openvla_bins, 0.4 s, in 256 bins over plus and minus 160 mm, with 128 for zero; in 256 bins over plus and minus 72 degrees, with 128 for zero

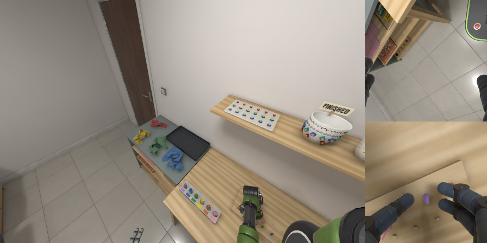R 414 609 795, -4 73 69, -51 -61 61, 29, tips 0 -24 146, 12 23 146, -12 23 146. L -217 608 571, 3 36 93, -4 93 -36, 126, tips 0 75 145, 12 -74 147, -12 -74 147. Base. Camera 1845, 0 -76 -65

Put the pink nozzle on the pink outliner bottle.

198 147 123 128 99 103 58 128 128 128 128 128 128 128 128 128 128 128 128 128 128 128 255 128 128 128 128 128 128 128 128 128 128 128 128
